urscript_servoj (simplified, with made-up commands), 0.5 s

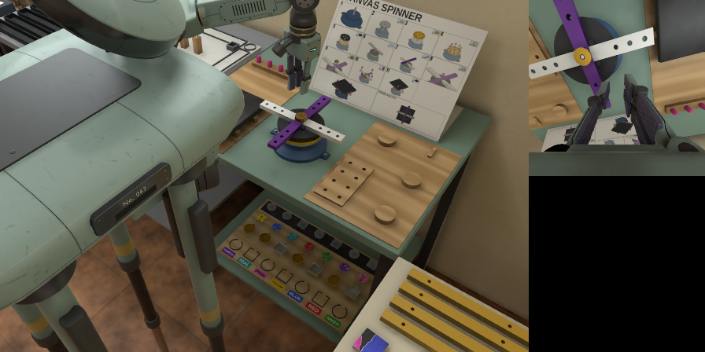R joints -60 109 71 108 65 101 142, 653 13 139, -1 0 -100, 26 96 0, 23. Torso joints 619. Base. Camera -212 -548 836, 55 44 -71, 61 -79 -1
servoj([-1.0552, 1.8986, 1.2342, 1.8919, 1.1370, 1.7708, 2.4714])
rq_move(206)
set_torso([0.619])
set_base([0.000, 0.000, 0.0000])

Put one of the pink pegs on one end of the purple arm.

servoj([-1.0563, 1.9193, 1.3128, 1.7714, 1.1717, 1.7325, 2.2392])
set_base([0.000, 0.000, 0.0001])
